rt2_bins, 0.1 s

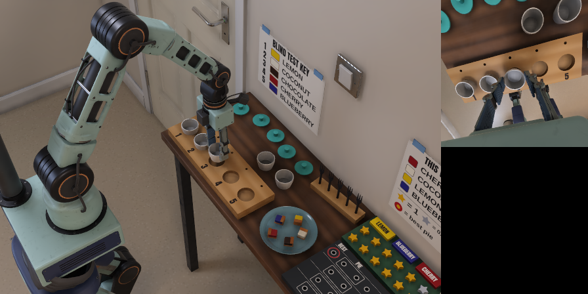R 471 40 905, 2 0 -100, -1 -100 0, 52. Base. Camera -136 -929 2164, 36 57 -74, 83 -56 -2

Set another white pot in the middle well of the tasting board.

0 128 128 128 128 128 128 165 128 128 128
